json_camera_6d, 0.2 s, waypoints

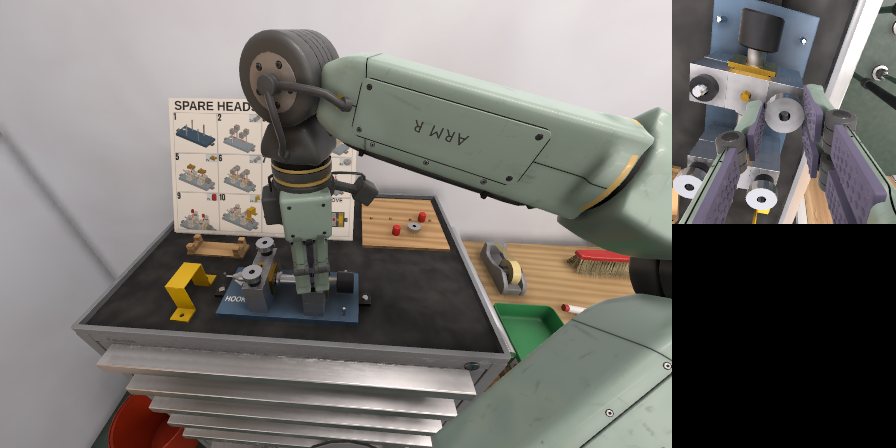R -36 68 373, 0 79 61, 16 60 -78, 28. Base. Camera 1348, 0 -80 -61
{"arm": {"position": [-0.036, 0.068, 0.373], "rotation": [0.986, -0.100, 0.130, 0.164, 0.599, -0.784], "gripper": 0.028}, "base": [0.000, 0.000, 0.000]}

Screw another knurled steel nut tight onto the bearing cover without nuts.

{"arm": {"position": [-0.036, 0.068, 0.373], "rotation": [0.990, -0.086, 0.111, 0.140, 0.599, -0.788], "gripper": 0.018}, "base": [0.000, 0.000, 0.000]}
